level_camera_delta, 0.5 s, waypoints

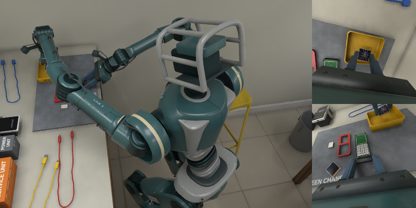R -268 895 904, -77 61 -17, -22 0 98, 47. L -444 855 961, -17 97 19, -19 -22 96, 33. Base. Camera 921, 4 75 66, 100 -6 0

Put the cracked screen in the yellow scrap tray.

R500503500500500499490 L500523500500500500492
